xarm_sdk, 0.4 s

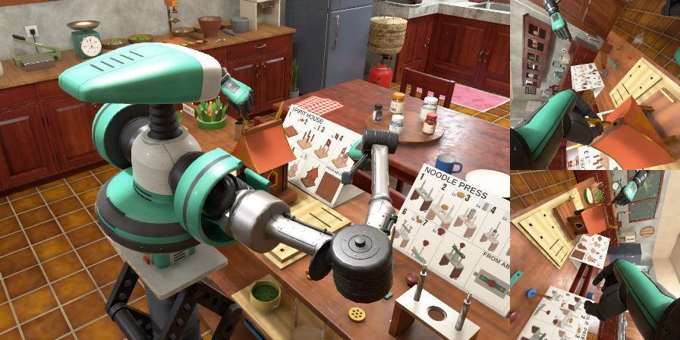R 456 -254 412, 61 -11 -78, 17 99 0, 20, tips 15 22 124, 15 71 126, 7 43 74, -10 40 66, -22 39 60. L 466 279 389, 44 1 -90, -5 100 -1, 0, tips 15 -35 124, 17 -51 125, 7 -45 63, -10 -43 55, -22 -42 50. Base. Camera -404 -794 986, 56 66 -51, 76 -65 0
right.set_servo_cartesian([456.3, -253.6, 411.5, 179.9, 38.5, 170.0])
right.set_gripper_position(178)
right.move_thumb(15.5, 22.3, 124.3)
right.move_index(15.4, 71.4, 125.6)
right.move_middle(6.5, 43.3, 74.3)
right.move_ring(-9.6, 39.9, 66.1)
right.move_little(-21.5, 39.2, 59.5)
left.set_servo_cartesian([465.5, 279.1, 389.2, -179.5, 26.1, -176.9])
left.set_gripper_position(0)
left.move_thumb(15.2, -34.8, 124.2)
left.move_index(16.7, -50.9, 125.3)
left.move_middle(6.5, -45.2, 62.8)
left.move_ring(-10.4, -43.2, 55.5)
left.move_little(-22.1, -41.9, 50.4)
base.move(0.0, 0.0, 0.0)

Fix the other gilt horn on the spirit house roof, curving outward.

right.set_servo_cartesian([456.3, -253.7, 411.4, 179.8, 38.5, 170.0])
right.set_gripper_position(182)
right.move_thumb(15.6, 22.2, 124.3)
right.move_index(15.3, 71.1, 125.5)
right.move_middle(6.5, 43.4, 74.5)
right.move_ring(-9.7, 39.9, 66.0)
right.move_little(-21.2, 38.6, 58.8)
left.set_servo_cartesian([467.1, 280.0, 379.7, -179.9, 25.7, -177.7])
left.move_thumb(17.7, -44.7, 121.3)
left.move_index(17.2, -47.8, 123.4)
left.move_middle(6.6, -44.4, 63.5)
left.move_ring(-10.6, -43.5, 55.4)
left.move_little(-21.7, -41.9, 50.3)
base.move(0.0, 0.1, 0.0)
